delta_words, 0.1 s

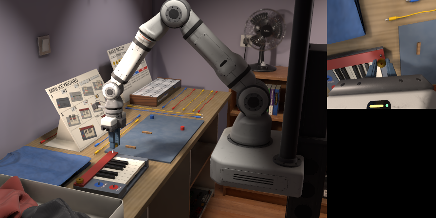R -191 632 1453, 0 100 0, 42 0 91, 25. Base. Camera 718, 0 32 95, 100 0 0

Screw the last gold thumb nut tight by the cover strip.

R down 8 tipaway 0 close 25 B500500500
